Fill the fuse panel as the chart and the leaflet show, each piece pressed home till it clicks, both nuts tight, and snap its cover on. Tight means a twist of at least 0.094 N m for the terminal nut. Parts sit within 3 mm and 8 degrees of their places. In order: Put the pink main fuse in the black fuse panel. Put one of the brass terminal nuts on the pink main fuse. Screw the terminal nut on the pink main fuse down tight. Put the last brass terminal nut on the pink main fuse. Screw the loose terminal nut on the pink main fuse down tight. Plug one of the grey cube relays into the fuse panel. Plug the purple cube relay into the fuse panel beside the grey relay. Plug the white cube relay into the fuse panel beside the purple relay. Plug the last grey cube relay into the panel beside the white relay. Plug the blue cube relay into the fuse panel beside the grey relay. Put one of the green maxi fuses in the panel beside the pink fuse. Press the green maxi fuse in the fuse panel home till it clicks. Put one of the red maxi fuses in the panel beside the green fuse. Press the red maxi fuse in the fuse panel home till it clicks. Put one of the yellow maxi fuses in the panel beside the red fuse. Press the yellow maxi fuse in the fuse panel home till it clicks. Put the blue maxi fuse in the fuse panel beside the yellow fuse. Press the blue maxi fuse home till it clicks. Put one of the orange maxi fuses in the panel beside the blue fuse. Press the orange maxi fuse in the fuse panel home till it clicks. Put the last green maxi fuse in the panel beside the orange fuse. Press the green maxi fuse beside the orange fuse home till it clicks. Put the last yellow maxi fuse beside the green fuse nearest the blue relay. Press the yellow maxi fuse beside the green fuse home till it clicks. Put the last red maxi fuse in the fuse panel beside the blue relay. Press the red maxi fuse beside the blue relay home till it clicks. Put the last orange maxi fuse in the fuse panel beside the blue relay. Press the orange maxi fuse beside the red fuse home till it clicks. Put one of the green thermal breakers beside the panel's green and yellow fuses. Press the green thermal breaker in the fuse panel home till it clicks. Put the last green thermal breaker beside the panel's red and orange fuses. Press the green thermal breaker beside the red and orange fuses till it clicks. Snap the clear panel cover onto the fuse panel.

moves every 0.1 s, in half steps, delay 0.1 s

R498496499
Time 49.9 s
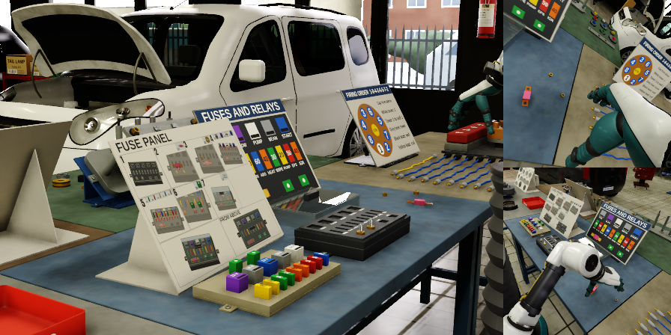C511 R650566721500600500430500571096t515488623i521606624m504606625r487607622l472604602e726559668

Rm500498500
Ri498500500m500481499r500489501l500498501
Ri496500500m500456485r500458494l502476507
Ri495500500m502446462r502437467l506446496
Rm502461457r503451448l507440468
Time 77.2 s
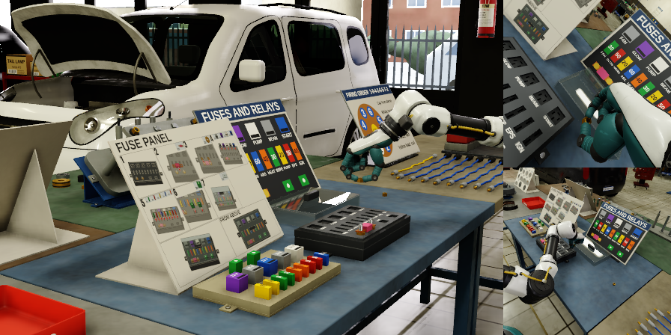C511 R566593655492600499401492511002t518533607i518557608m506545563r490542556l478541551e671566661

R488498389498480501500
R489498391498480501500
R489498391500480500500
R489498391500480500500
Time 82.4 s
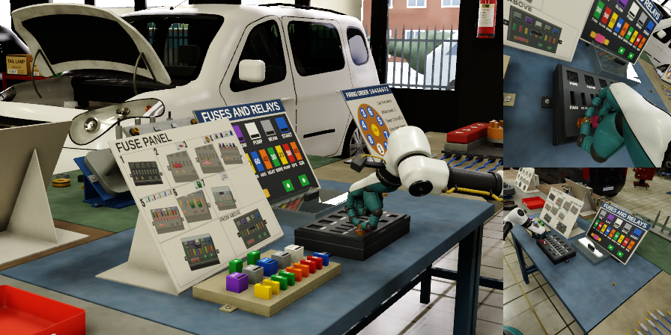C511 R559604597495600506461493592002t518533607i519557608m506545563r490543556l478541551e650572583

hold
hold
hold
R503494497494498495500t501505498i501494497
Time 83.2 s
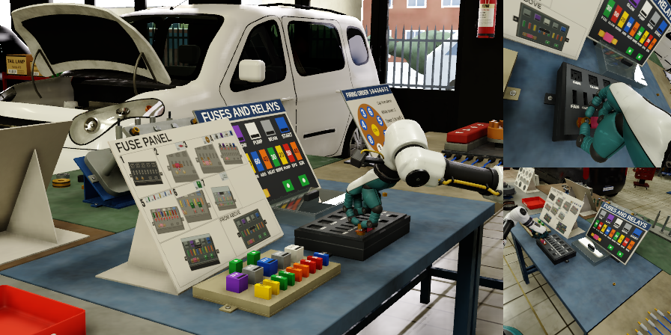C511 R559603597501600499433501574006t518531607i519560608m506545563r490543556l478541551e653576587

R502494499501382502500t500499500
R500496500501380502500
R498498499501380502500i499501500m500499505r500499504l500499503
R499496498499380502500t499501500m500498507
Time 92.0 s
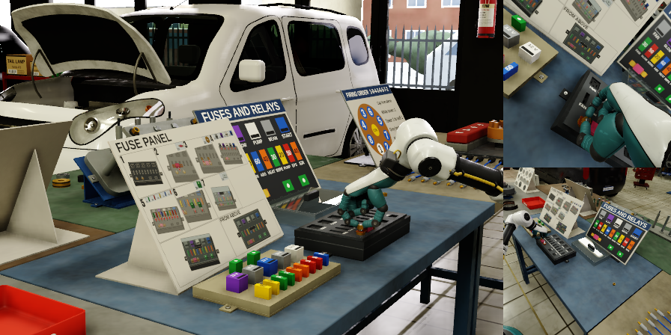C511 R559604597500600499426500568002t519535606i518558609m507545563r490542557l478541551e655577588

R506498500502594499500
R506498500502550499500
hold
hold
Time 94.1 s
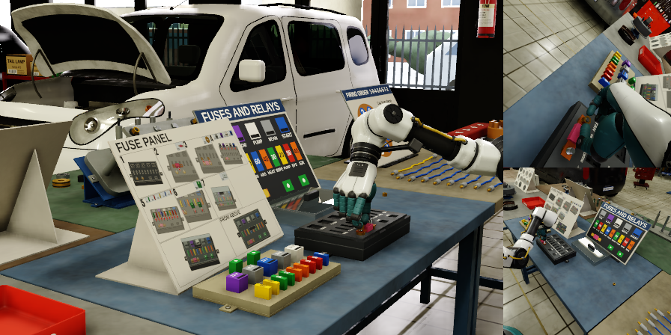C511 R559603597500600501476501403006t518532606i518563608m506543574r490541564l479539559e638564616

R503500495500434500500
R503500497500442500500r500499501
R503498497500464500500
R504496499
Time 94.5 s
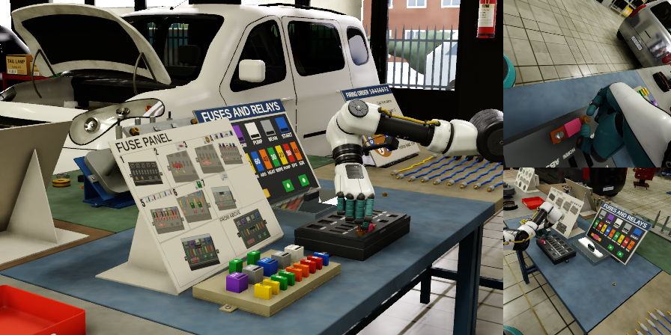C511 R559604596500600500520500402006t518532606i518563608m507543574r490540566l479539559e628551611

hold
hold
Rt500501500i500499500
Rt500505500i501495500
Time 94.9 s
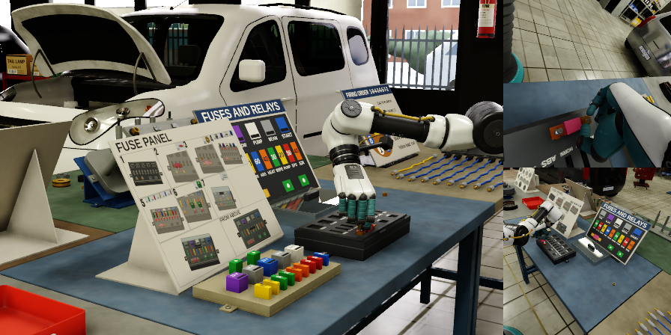C511 R559604597500600500522500402006t518532606i518563608m507543574r490540566l479539559e628551611

R503496497500504500500
Ri501495500
R504496499500508500500t500500499i500498499
R502498499500530500500t501505496i501494495m500500497r500501498l500500498
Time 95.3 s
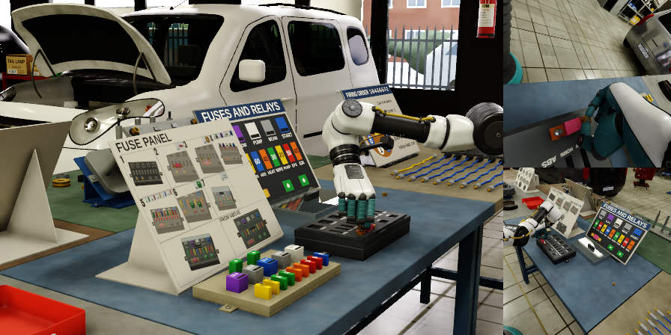C511 R559604596500600500520500402002t517534607i519559609m506544574r490540566l479539559e629552611

R502498501501554502500t502510494i502490493r500500497
R504496501501568502500t501511494i502489493m500500497l501500497
R504496501500580500500t501511495i502488494m500500497r500500497
R504496501500598500500m500500497r500500497l501501498
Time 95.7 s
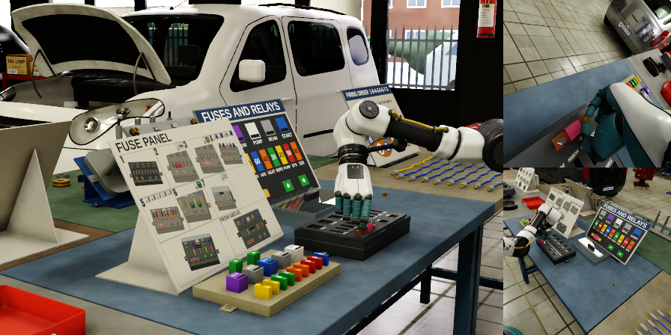C511 R559604597500600501482501402001t518535605i518559608m507544571r491540563l479539556e640566617

R504498501500610500500m500500497l500500498
R504498501498618501500t501511494i502488493m500500497r499500497l500500498
R504498501498620501500
R504498501501622502500m500500497r500501497l500501498
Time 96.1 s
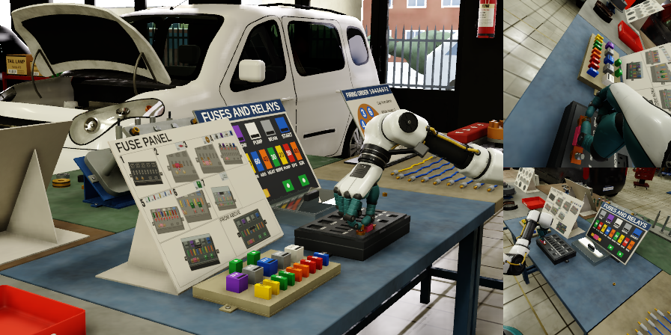C511 R559604597501600500426500433001t518535606i518559608m507544567r490540560l479540554e651577616

R504498501502620499500
R506498500502620499500
R506498500502620499500t500511494i503487492m500501498r500501499l500501499
R506498498502620499500
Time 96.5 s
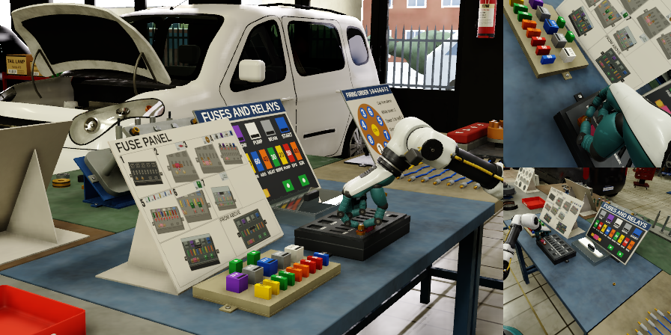C511 R559604597500600499402500521001t519535606i518559608m507544564r490541557l479541552e658581595

R506498498502620499500
R503498497502620499500r499501499l500501499
R503498497502596499500
R501498498502550499500
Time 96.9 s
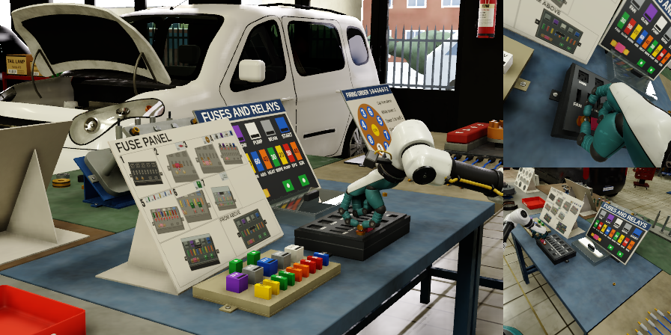C511 R560604597499600499450500586001t518535606i523558608m507545563r490542556l478542551e650572584

hold
hold
hold
R504496499501498498500t501506497i498493495
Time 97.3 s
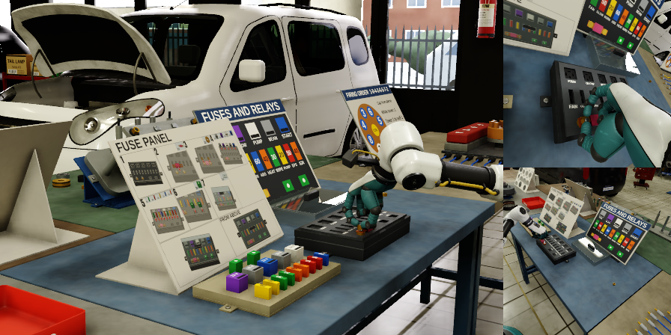C511 R560604597499600500462500592001t517535606i523558608m507545563r490542556l478542551e648571584

R504494499500488500500t499500500i500499500
R502492499500450500500t500497500i501502500
R502490499500408500500t500496501i501504500
R502490501500384500500t500497500
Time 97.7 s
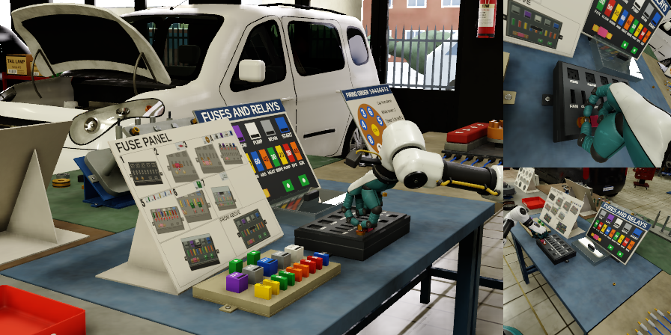C511 R560604597500600500442500581003t517533606i523559608m507545563r490542556l478542551e653576586

R500492500501380502500t500499500i499503500m500499502r500499502l500499501
R498494499501380502500i497502500m500499506r500499504l500499502
R498496499501380502500i496501500m500498507l501498505
R499494498498378501500m500499507r500499506l501499503
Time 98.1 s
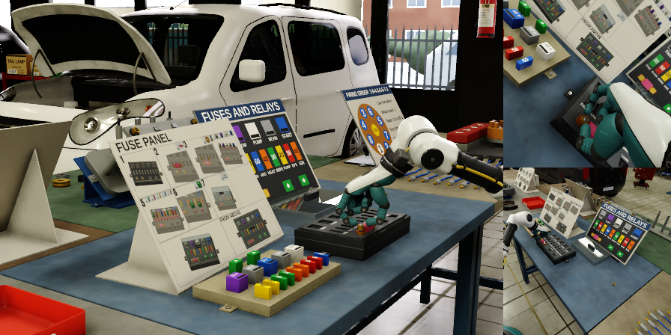C511 R559603597501600501401500511007t517531606i521563608m507543567r490541559l478541552e658581601

R501494496498380501500i498500500m500500505l501498504
R501492496498380501500m500501504r500499505l501498503
R501494496498380501500i499500500r500500502
R499494498498382501500r500500502l500500502
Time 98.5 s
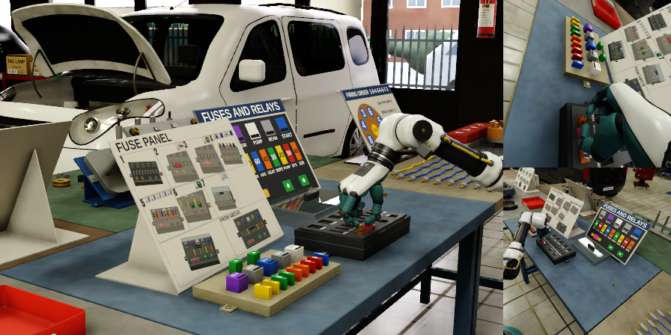C511 R559603597500600501419501442006t517531606i519563608m507543573r490540564l479539557e653578614

R499494496498388499500
R501496496498402499500
R503498495498422499500
R503502497498434501500
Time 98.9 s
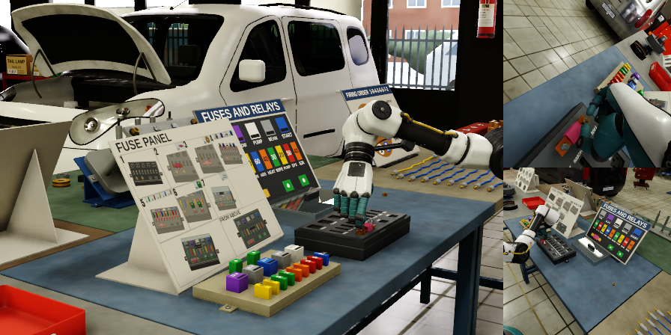C511 R559604597500600500490500401007t517531606i518563608m507543574r490540566l479539559e635561615

R504500499500444500500
R506498498500464500500
hold
R504496499
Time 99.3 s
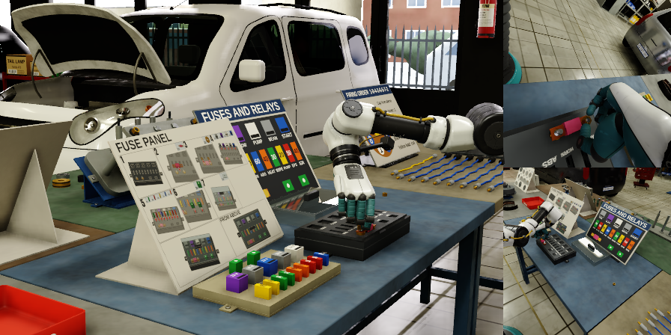C511 R559604596500600500522500403006t517532606i518563608m507543574r490540566l479539559e628551611

hold
Rt500500501i500498500
Rt500504501i500495500
R503496497501502502500i500495500
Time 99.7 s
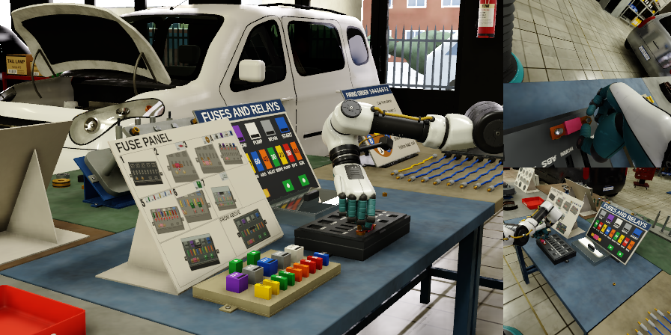C511 R559604597500600500522500403006t517532606i518562608m507543574r490540566l479539559e628551611

R503496497501504502500t500504500i500495500
R504498499500506500500t501500498i501497498
R502498501500522500500t501505496i501493495m500500498r500501498l500501499
R502498501500546500500t501510494i502489493m500500497r500500497l501500497
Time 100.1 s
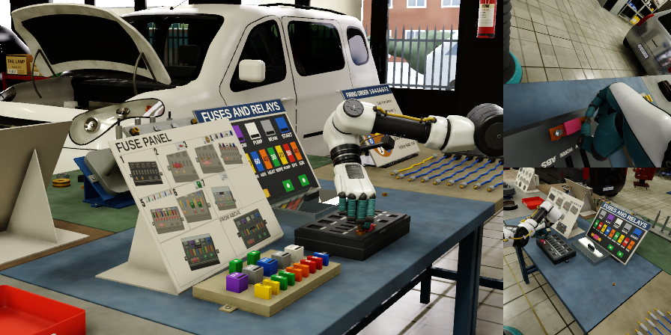C511 R559604596500600500519500402003t517533606i518559608m507543574r490540566l479539559e630554612

R502496501500564500500t501512494m500500497r500500497l501501497
R502496501500574500500t501511495m500500497r500500497
R502498501500590500500m500500497r500500497l501501498
R505498503500606500500m500500497r500500497l500500498
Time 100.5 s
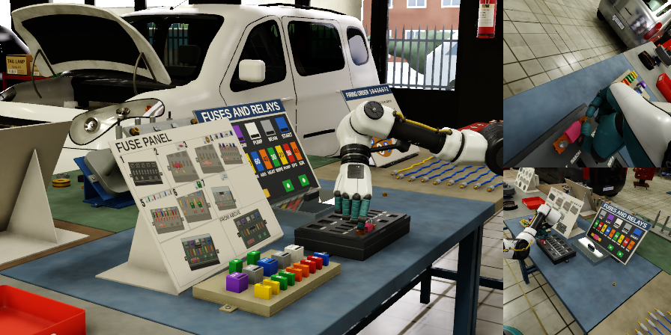C511 R559604597500600500473500404002t518534606i518559608m507544570r490540562l479540556e642568617

R504498501500616500500i503488493m500500497r500500497l500500498
R504498501500620500500
R504498501501620502500m500500497r500501497l500501498
R506498498501620502500
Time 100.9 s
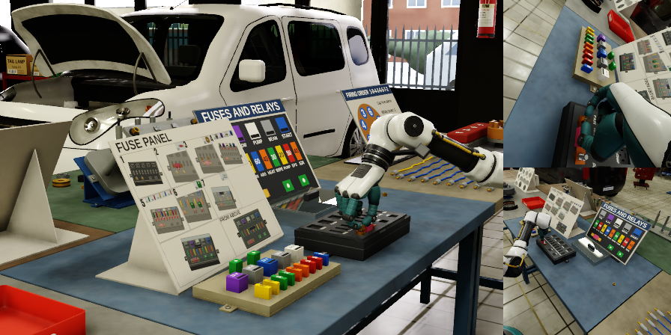C511 R559604597500600500412500452002t517534606i522559608m507544567r490540559l479540553e656580610

R506498498500620500500m500500497r500501498l500501498
R506498498502620499500
R506498498502620499500
R506498498502620499500t503510494i498488492m500501499r500501499
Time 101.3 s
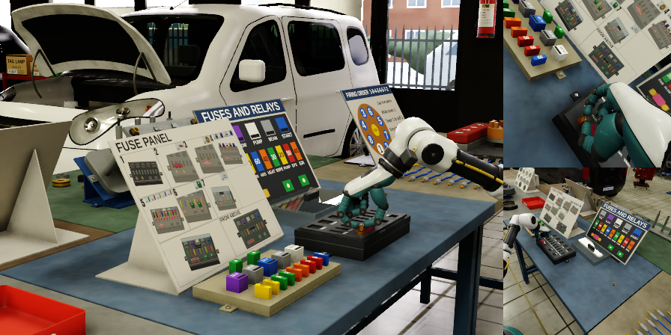C511 R559604597500600499406500533001t517535606i523559608m507544563r490541557l478541551e658580593

R505498496502622499500
R506498498502610499500
R506496498502568499500
R504496499502526499500
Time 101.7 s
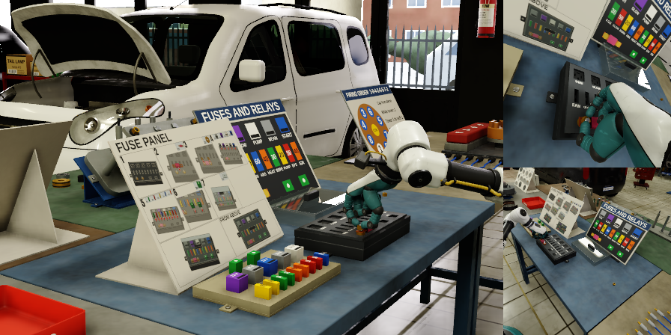C511 R560604597499600500457500590002t520534606i518559608m507545563r490542556l478541551e649572584

hold
Rt499508496i502490494r499501499l500501500
Rt499509496i502489494
R504496499500498500500t500505498i501495497
R504494499500496500500t500499500i500501500r501499500l500499500
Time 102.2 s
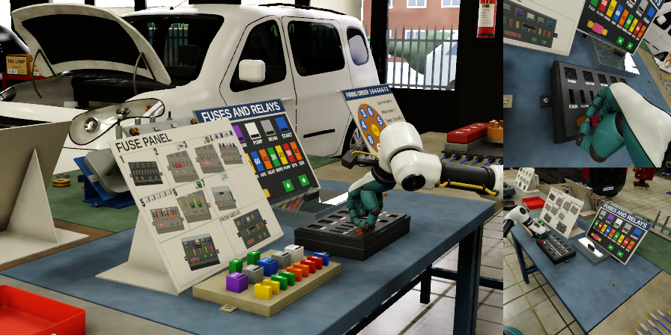C511 R560604597500600500462499592002t520534606i518559608m507545563r490543556l478542551e648571584

R502492499500466500500t500497500i500502500
R502488499500422500500t500497500i500503500
R502490499500392500500t500499500i499503500m500500501r500500501l501500501
R500492500500382500500t499500501m500499505r499500503
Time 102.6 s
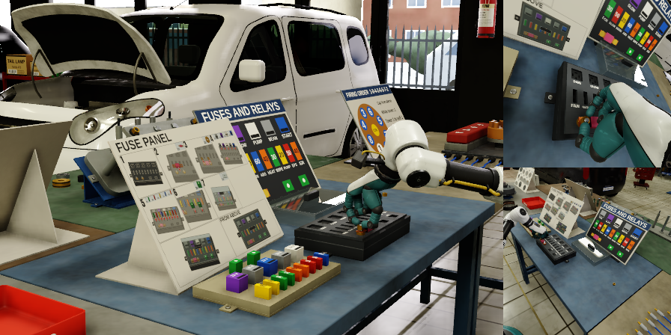C511 R560603597500600500432500574006t520531605i518561608m507545563r491542556l478541551e655577588

R498494501500380500500i500501500m500499506r499499503l501498505
R498494499499380502500t498500501m500500506r500499506l500499503
R499494496499380502500m499500506l501498504
R499496496498380501500m499500505l500499504
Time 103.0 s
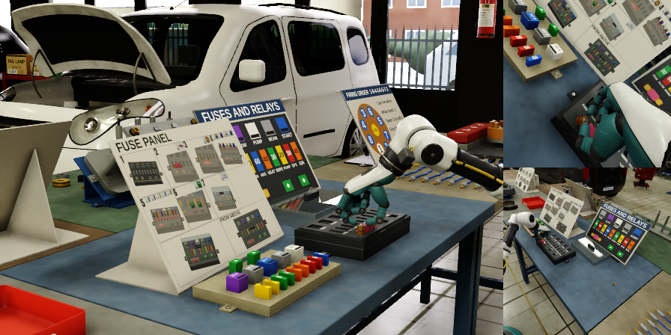C511 R559603597500600501400500499006t518532607i518563608m507544570r490541561l478540555e657581604

R499494496498380501500r500500502
R501494498498380501500m500500502r500500502l500500502
R501494498498380501500r500500502l500500502
R501494498498382499500r500500502
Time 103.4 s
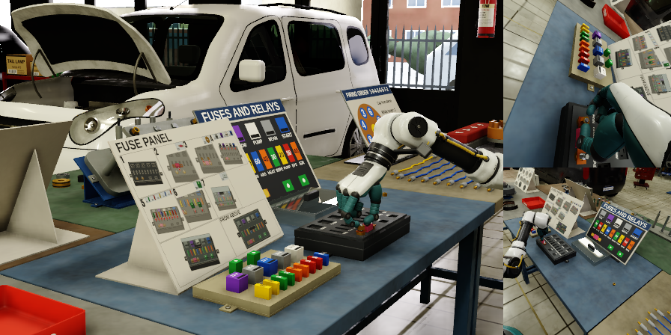C511 R559603597500600501434501425006t517532607i518563608m506543574r490541564l478539559e648573617

R501494496498396499500
R501496496498416499500
R503500497498432501500
R503502497500438500500
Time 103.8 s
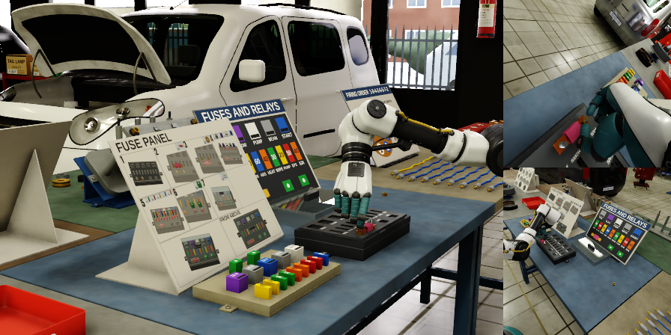C511 R559604597500600500496500400006t517532607i518563608m506543574r490541566l478539560e633559614

R504500499500454500500
Rt500499500
R504498499
hold
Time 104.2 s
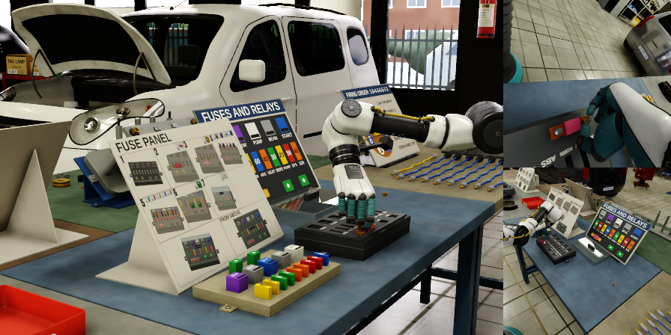C511 R559604596500600500522500402006t517532606i518563608m506543574r490541566l478539560e628551611

hold
R504496499t500504500i500494499
R504496499500502500500
R504496499500504500500t500504500i501495500
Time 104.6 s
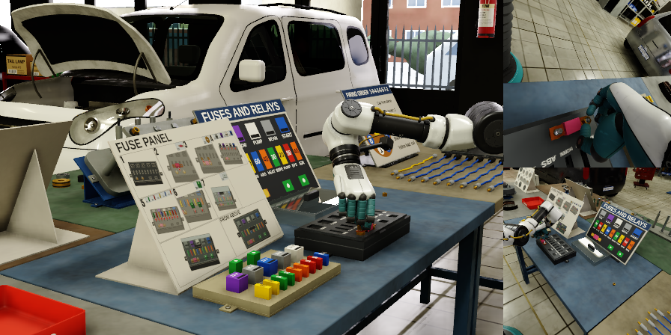C511 R559604596500600500522500402005t517532606i518562608m506543574r490541566l478539560e628551611

R504498499500508500500t500500499i500498499
R502498499500530500500t501502498i501496497m500500498r500500498l501501498
R502498501500552500500t501504498i501495497m500500497r500500497
R504496501501566502500m500500497l501500497
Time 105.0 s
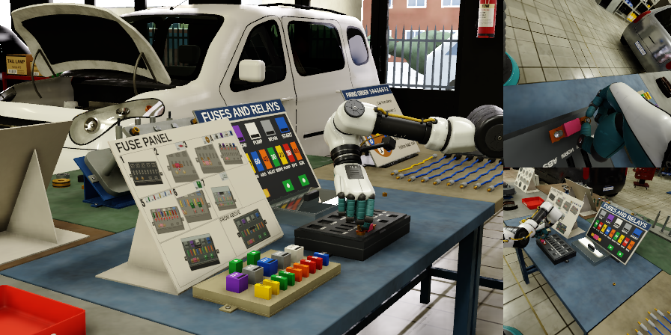C511 R559604596500600500508500400003t517533606i518559607m506543573r490541565l479539559e633558614

R504496501500578500500t501505498i501494498m500500497r500500497l500500498
R504498501500596500500t501506498i501493497m500500497l500500498
R502498501500608500500t501506497m500500497r499501498l500501498
R504500501500616500500t501507497i501492496r499501498l500501498
